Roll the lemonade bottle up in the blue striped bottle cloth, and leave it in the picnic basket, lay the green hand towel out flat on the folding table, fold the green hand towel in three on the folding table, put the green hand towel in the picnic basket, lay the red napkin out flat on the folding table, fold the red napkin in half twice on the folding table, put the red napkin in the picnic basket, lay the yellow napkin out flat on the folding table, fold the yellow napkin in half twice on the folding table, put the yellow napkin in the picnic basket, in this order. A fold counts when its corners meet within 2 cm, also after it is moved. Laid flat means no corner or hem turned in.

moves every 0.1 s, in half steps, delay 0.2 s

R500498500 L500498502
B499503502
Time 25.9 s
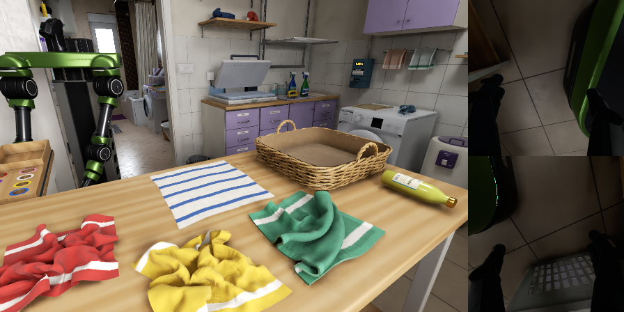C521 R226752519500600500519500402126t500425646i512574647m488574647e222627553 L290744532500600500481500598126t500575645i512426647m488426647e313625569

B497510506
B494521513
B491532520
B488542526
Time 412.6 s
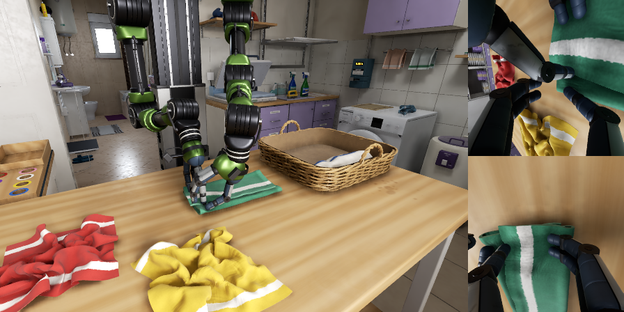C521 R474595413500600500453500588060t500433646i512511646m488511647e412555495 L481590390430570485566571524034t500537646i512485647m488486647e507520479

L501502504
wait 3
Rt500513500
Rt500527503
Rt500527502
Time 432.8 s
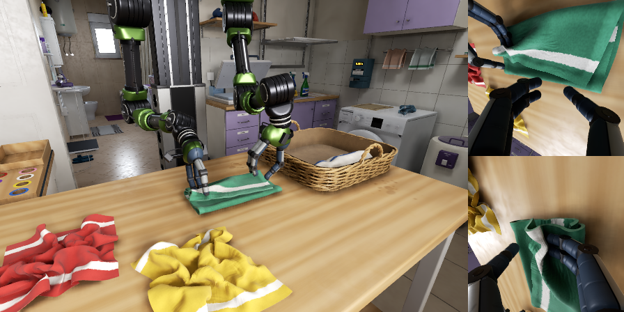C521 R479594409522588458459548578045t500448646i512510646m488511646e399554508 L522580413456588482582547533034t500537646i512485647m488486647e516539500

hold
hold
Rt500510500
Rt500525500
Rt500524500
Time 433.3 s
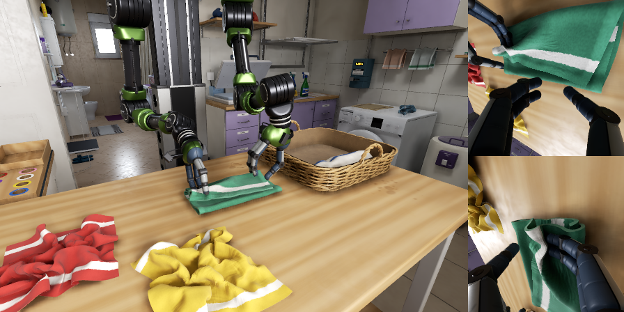C521 R479594409523587456459550577045t500448646i512510646m488511646e398554510 L522580413456588482582547533034t500537646i512485647m488486647e516539500

Rt500522500
hold
hold
hold
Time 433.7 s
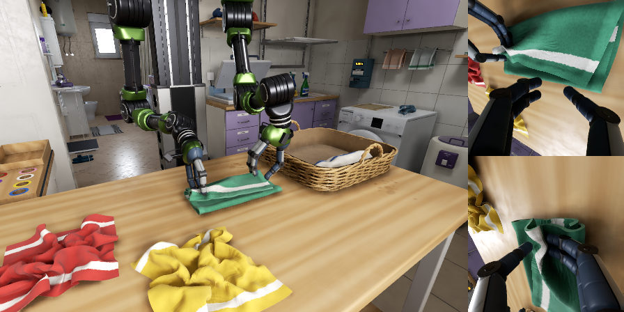C521 R479594409523587456459550577020t500473646i512510646m488511646e398554510 L522580413456588482582547533034t500537646i512485647m488486647e516539500

hold
hold
R500502500509500505500
R502502498518500509500
R503502495525500514500
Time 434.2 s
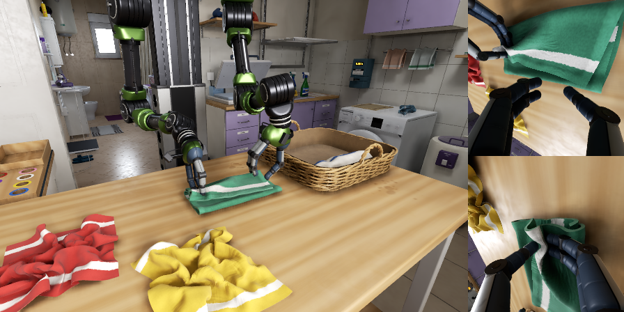C521 R479594409523587456459550577013t500479646i512510646m488511646e398554510 L522580413456588482582547533034t500537646i512485647m488486647e516539500

R503504495529500515500
R503504495531498515500
R503504495531498515500
R503502495531498517500
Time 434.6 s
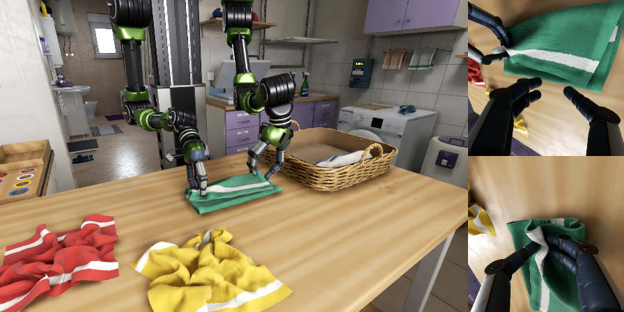C521 R479595409517593468457536582013t500480646i512510646m488510646e402555506 L522580413456588482582547533034t500537646i512485647m488486647e516539500

R504502497531500517500
R504502497531500517500
R502504498531500517500
R502504498531500517500
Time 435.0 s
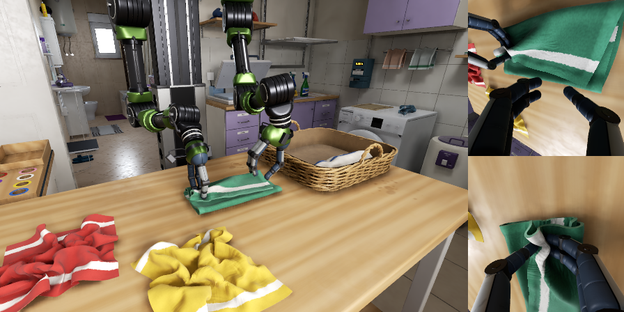C521 R479595408508598484454518587013t500480646i512509646m488510646e409555498 L522580413456588482582547533034t500537646i512485647m488486647e516539500

R502504498531500515500
R500504500522500511500
hold
hold
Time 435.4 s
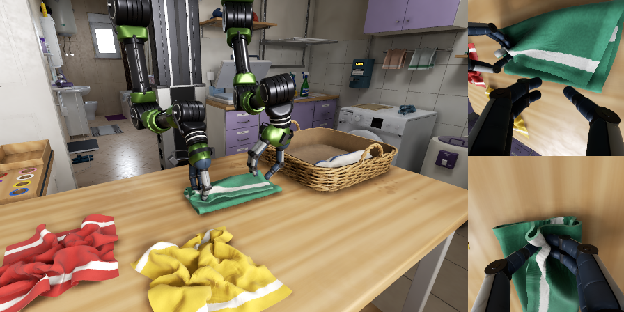C521 R480595408500600500453500588013t500480646i512509646m488510646e416555490 L522580413456588482582547533034t500537646i512485647m488486647e516539501

hold
hold
Rt500490500
Rt500477501
Rt500477501
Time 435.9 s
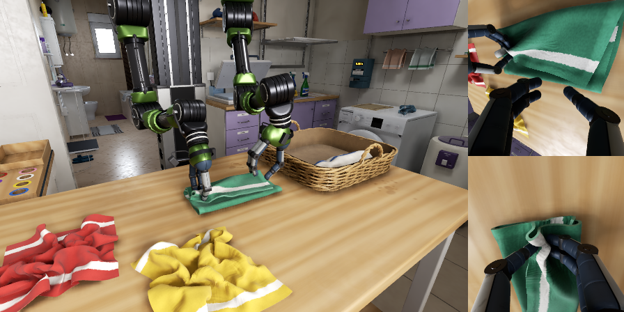C521 R480595408498600504453496588013t500479646i512509646m488510646e418555487 L522580413456588482582547533034t500537646i512485647m488486647e516539501

Rt500477500
hold
hold
hold
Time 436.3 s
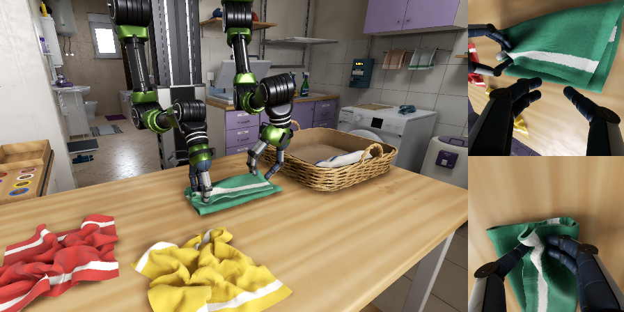C521 R479595408498600504453496588029t500464646i512509646m488510646e418555487 L522580413456588482582547533034t500537646i512485647m488486647e516539501

R500504500
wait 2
R500506502496500499500
R498506502491500497500
R499506504489500494500
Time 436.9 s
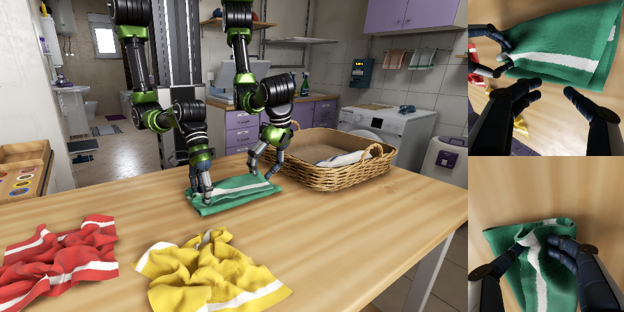C521 R479595408498600504453496588036t500456645i512509646m488510646e418555487 L522580413456588482582547533034t500537646i512485647m488486647e516539500

R499506504489500494500
R498506502491502495500
hold
hold
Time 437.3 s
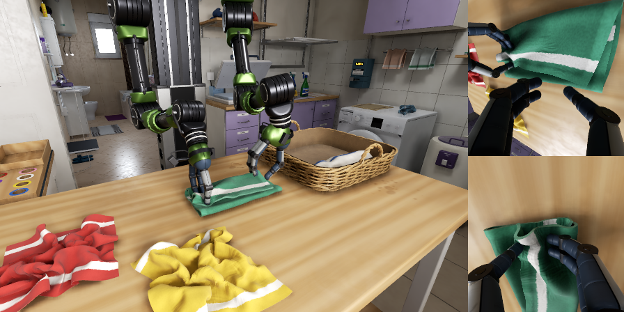C521 R479595408501600499452501588038t500455645i512509646m488510646e416555490 L522580413456588482582547533034t500537646i512485647m488486647e516539501

hold
hold
Rt500485501
hold
Rt500485500
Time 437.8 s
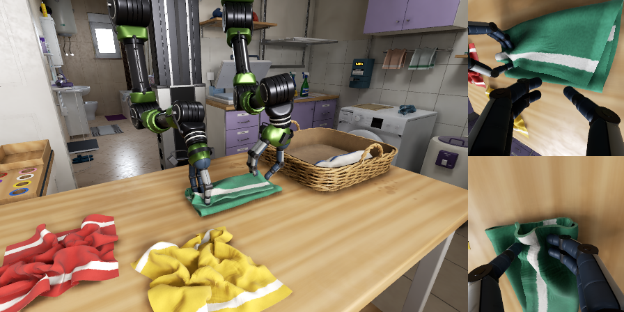C521 R479595408502600497453503588039t500453646i512510646m488510646e416555491 L522580413456588482582547533034t500537646i512485647m488486647e516539500

Rt500488499
Rt500492499
hold
hold
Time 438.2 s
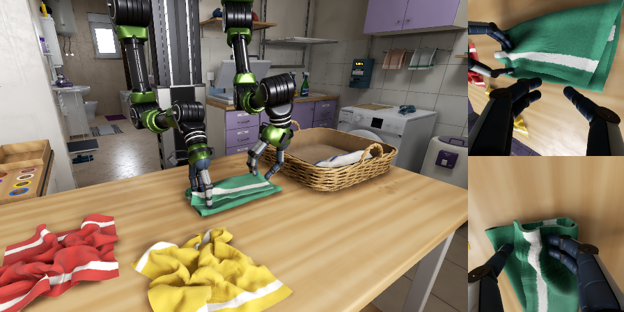C521 R479595408502600497453503588057t500436646i512510646m488510646e416555491 L522580413456588482582547533034t500537646i512485647m488486647e516539500

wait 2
R499504504487500494500
R497502507476500488500
R495502509466500481500
R495500509462500480500
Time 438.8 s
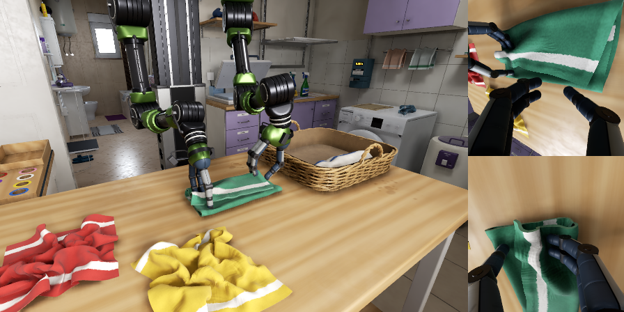C521 R479595408502600496453504588061t500432646i512510646m488511646e415555491 L522580413456588482582547533034t500537646i512485647m488486647e516539500

R495500509462500480500
R495500509462500480500
hold
hold
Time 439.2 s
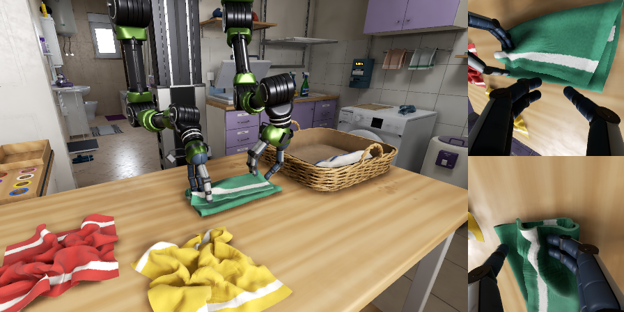C521 R479595409511597478455525586061t500432646i512510646m488511646e408555500 L522580413456588482582547533034t500537646i512485647m488486647e516539501

hold
hold
hold
R500498502500500500500
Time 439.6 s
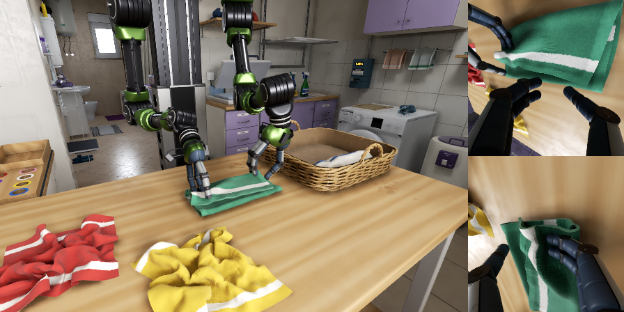C521 R479595409517593468456536582061t500432646i512510646m488510646e403555505 L522580413456588482582547533034t500537646i512485647m488486647e516539500

hold
hold
hold
hold
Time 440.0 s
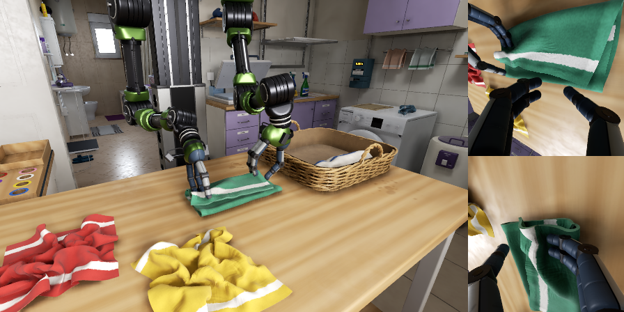C521 R479594409517593468456536582061t500432646i512510646m488510646e403555505 L522580413456588482582547533034t500537646i512485647m488486647e516539500

R500502502498500498500
R500504502
hold
R498504502498500498500
hold
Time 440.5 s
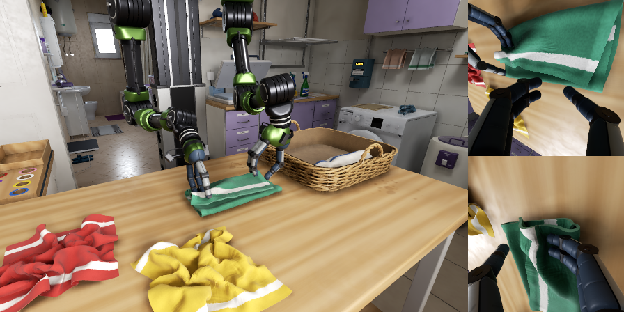C521 R479595409517593467457537582061t500432646i512510646m488510646e403555505 L522580413456588482582547533034t500537646i512485647m488486647e516539500

hold
R500502502
hold
Rt500509500
Rt500520502
Rt500522502
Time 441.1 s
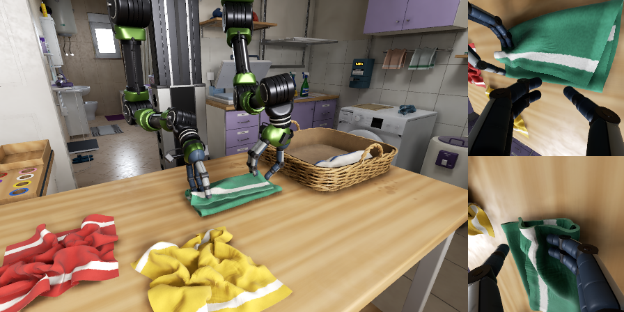C521 R479595409518593467457537582061t500432646i512510646m488510646e403555505 L522580413456588482582547533034t500537646i512485647m488486647e516539500

Rt500521500
Rt500515498
hold
hold
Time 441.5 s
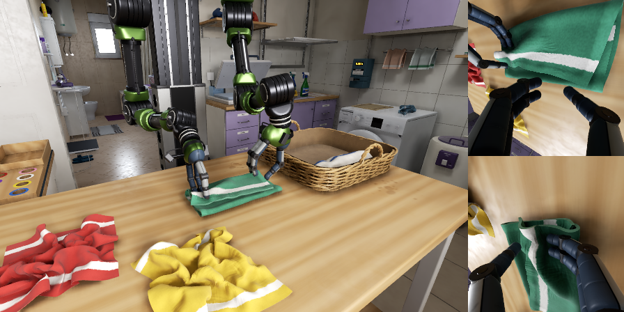C521 R479595409518593467457537582039t500454647i512510646m488510646e403555505 L522580413456588482582547533034t500537646i512485647m488486647e516539500

hold
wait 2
R502502500509500505500
R502504498518500509500
R503504495525498514500
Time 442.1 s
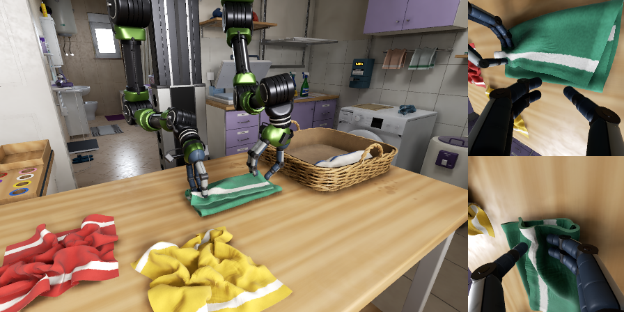C521 R479595409518593467457537582030t500463645i512510646m488510646e403555505 L522580413456588482582547533034t500537646i512485647m488486647e516539500

R503504495529498515500
R503506495531500515500
R503506495531500515500
R503506495531500515500
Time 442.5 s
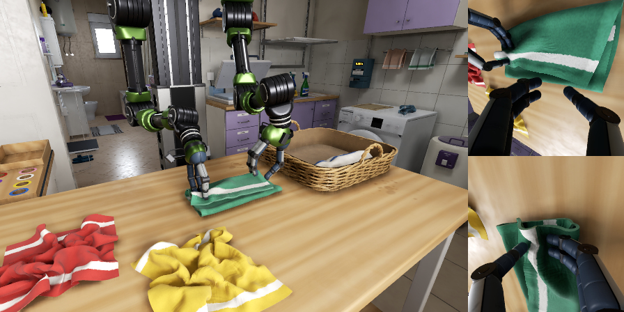C521 R479595409512597477454526585030t500463645i512509646m488510646e407555501 L522580413456588482582547533034t500537646i512485647m488486647e516539500

R504506497529500515500
R502506500520500513500
hold
hold
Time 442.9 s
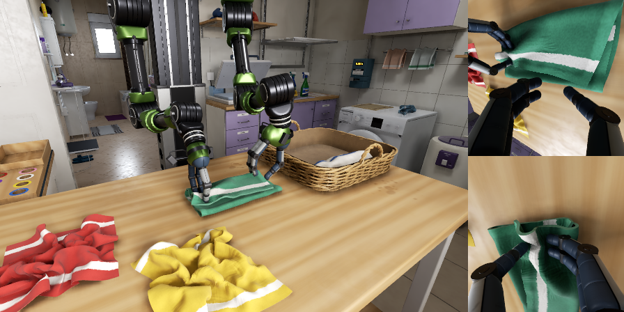C521 R479595408504600494453507588029t500463645i512509646m488510645e414555493 L522580413456588482582547533034t500537646i512485647m488486647e516539500

hold
R498506502502500500500
hold
hold
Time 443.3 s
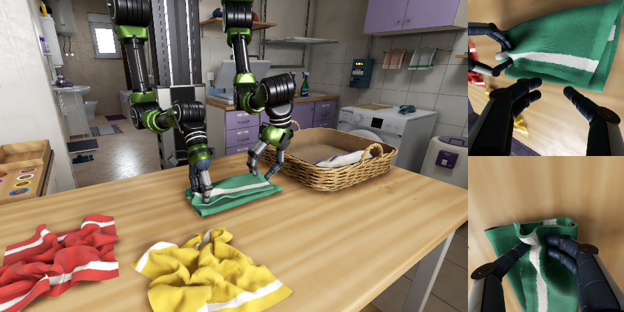C521 R479595408500600498453502588029t500463645i512509646m488510645e416555490 L522580413456588482582547533034t500537646i512485647m488486647e516539501

hold
R499506504498500500500
R499508504498500498500
hold
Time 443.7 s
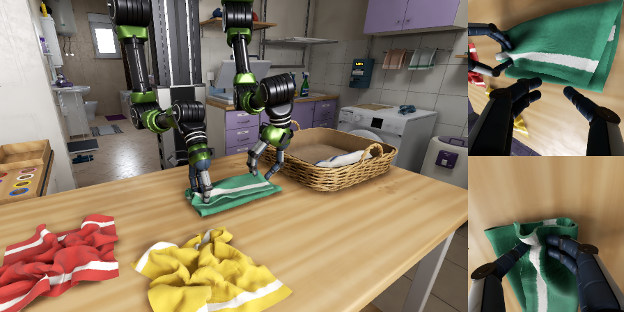C521 R479595408501600499453501588029t500463645i512509646m488510645e416555490 L522580413456588482582547533034t500537646i512485647m488486647e516539501

hold
hold
hold
Rt500482500
hold
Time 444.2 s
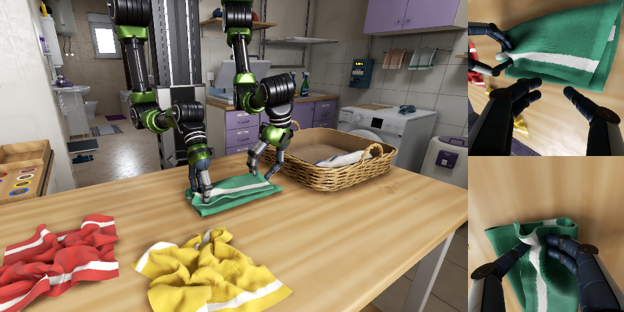C521 R479596408502600498452503588029t500463645i512509646m488510645e416555490 L522580413456588482582547533034t500537646i512485647m488486647e516539501

hold
hold
hold
hold
